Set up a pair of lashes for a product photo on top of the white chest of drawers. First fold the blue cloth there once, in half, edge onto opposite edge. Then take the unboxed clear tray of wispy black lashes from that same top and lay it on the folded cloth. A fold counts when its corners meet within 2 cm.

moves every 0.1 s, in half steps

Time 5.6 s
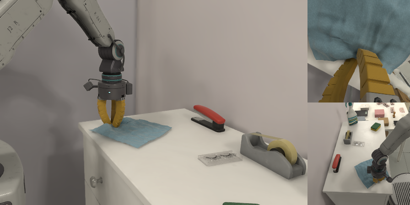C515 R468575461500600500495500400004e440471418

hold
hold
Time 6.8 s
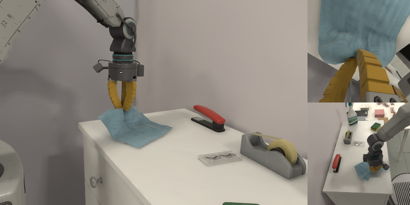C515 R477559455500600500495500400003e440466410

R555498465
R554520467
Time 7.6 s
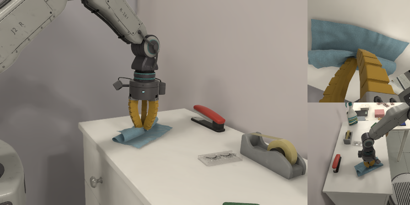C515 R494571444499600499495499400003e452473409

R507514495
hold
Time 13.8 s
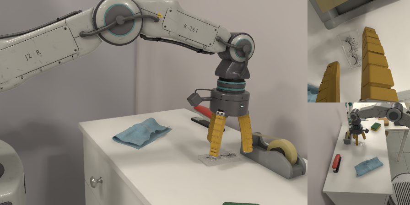C515 R544569401499600500536500407082e481495386

R497540500
R500530500
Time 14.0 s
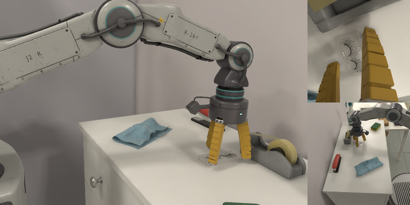C515 R544573401499600500536500407082e481497386

R500516500
R500506500
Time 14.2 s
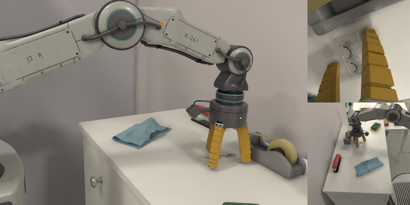C515 R544575401499600500536500407082e482497387

hold
R498498499500502500478
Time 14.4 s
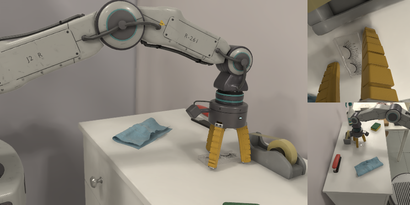C515 R544575401500600500536500407082e482497387

hold
R498500499500500500500
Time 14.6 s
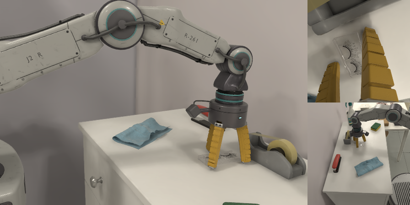C515 R544575401499600500536500407082e482497387

R500500500
hold
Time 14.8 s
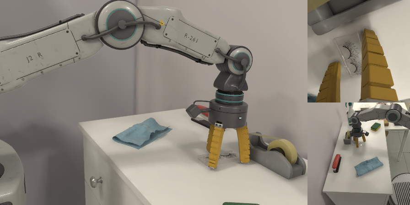C515 R544575401500600500536500407075e482497387

hold
hold
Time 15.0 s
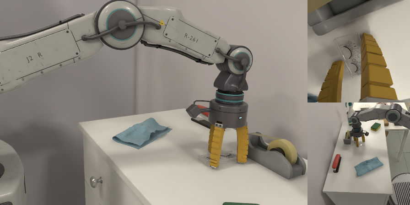C515 R544575401500600500536500407065e482497387

R498500499
hold
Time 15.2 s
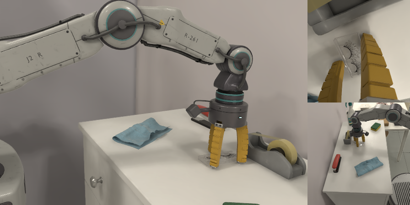C515 R544575401500600500536500407064e482497387

hold
R498490499500500500496
R497476500500498500500
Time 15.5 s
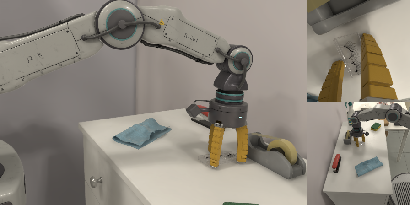C515 R544575401499600500536500407064e482497387

R496454505500494500500
R487444513500490500500
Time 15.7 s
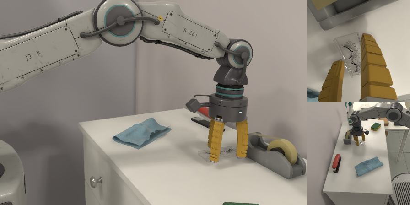C515 R544571401499600500537500407064e481495387

R463454532500484500500
R439474548500480500500
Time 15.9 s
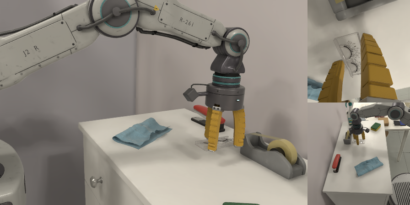C515 R542565403500600500541500409064e478490388

R429488558500476500500
R426496561500476500500
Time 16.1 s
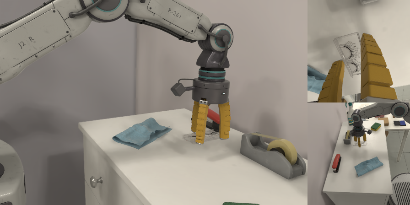C515 R533563411500600500550500414064e472483391

R425500562500476500500
R425500562500476500500
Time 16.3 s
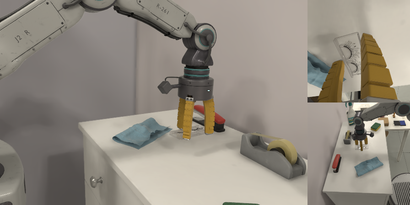C515 R527563416500600500556500417064e467478394

R425498562499476502500
R426498564499476502500
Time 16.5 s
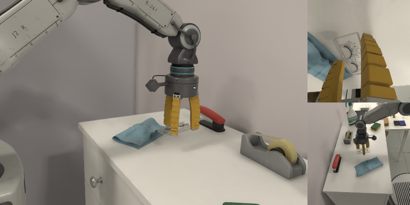C515 R519563423500600500563500423064e463475397

R428500562500474500500
R427502559500474500500
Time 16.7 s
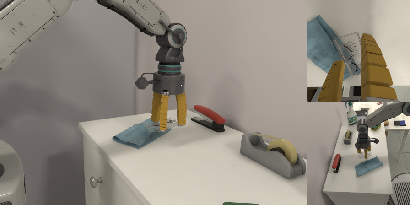C515 R511563430500600500570500429064e458473401

R433506556500476500500
R442510548500478500500
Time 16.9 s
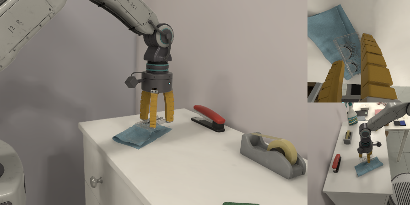C515 R501564438500600500578500438064e454471404

R464518530500484500500
R485520511500490500500
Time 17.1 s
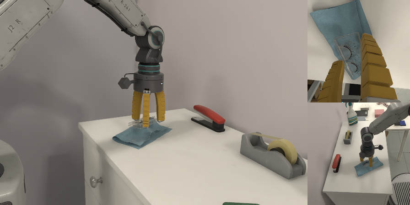C515 R497565442500600500582500443064e452471406

R497514500499494502500
hold
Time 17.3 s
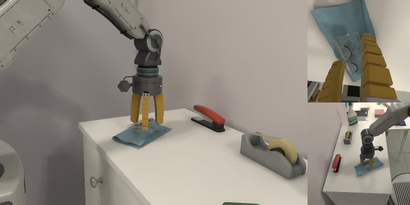C515 R496567442500600500583500445064e453471406

R501500498500500500500
hold
R501502498
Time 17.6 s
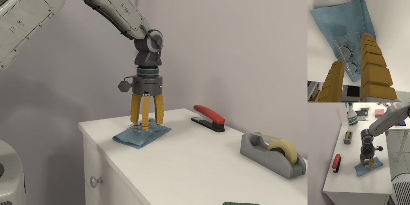C515 R496567442500600500584500445064e453472407

R501508498
R501516498
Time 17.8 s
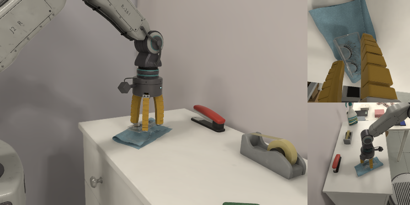C515 R496568442500600500583500445064e453472407

R501520498
R500524497
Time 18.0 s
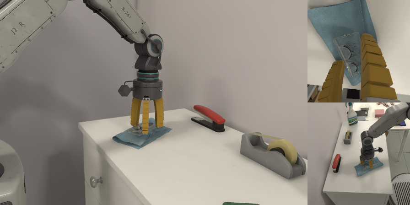C515 R496571442500600500583500445064e454473407

R500522497
R501518498
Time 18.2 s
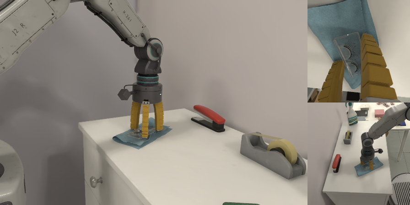C515 R496573442500600500583500445064e454474408

R501510498
hold
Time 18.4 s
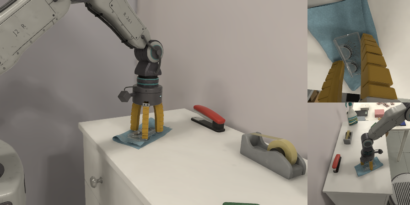C515 R496574442500600500583500445064e455474408

hold
hold
R501500498500500500514
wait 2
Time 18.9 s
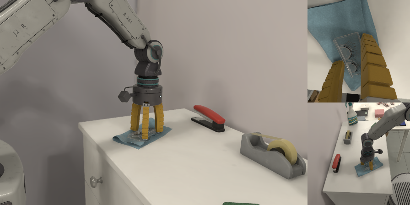C515 R496574442500600500583500445064e455474408

hold
hold
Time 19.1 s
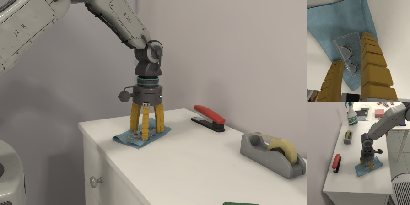C515 R496574442500600500583500445071e455474408

hold
hold
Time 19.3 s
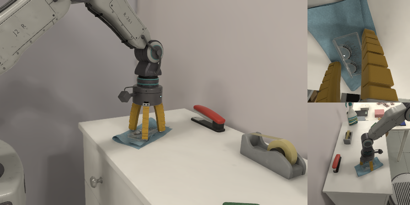C515 R496574442500600500583500445077e455474408

hold
R500494500
R500484500
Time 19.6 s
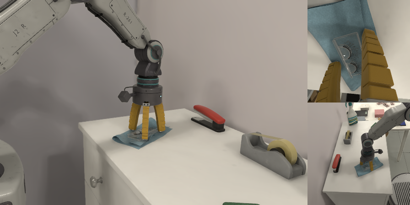C515 R496574442500600500583500445077e455474408

R500468497
R500456497
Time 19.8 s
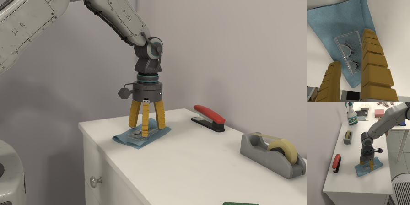C515 R496571442500600500583500445077e454473407

R495446493500500500506
R489440488
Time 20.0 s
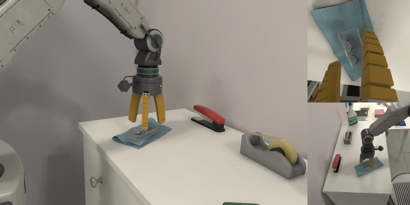C515 R496565442500600500583500445077e452470406

R480438481500500500517
R474440475
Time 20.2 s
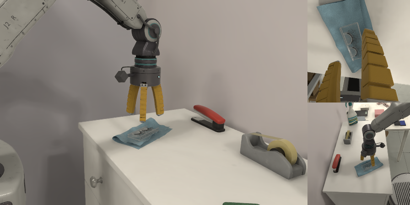C515 R495560441500600500583500445078e448466403

R474450478500500500518
R482466485
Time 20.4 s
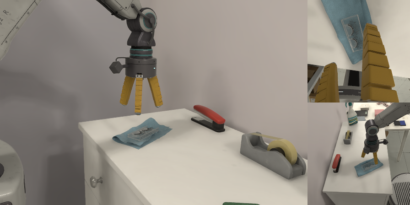C515 R491553438500600500583500445095e445463400

R492482491
R498494496
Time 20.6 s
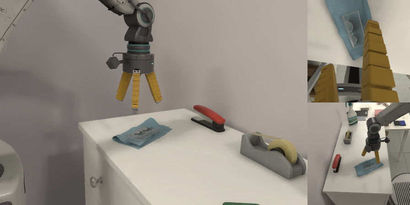C515 R490550437500600500583500445098e443461399

hold
hold
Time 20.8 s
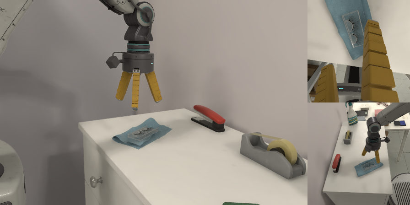C515 R490550437500600500583500445098e443461399

R501500498
hold
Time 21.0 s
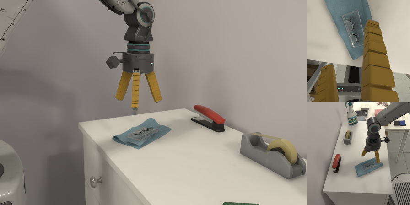C515 R490550437500600500583500445098e443461399

hold
hold
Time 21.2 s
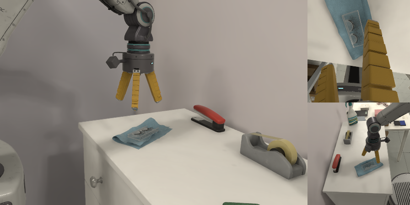C515 R490550437500600500583500445098e443461399

hold
hold
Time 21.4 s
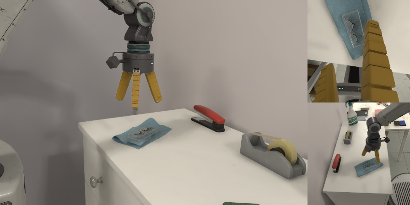C515 R490550437500600500583500445098e443461399

done
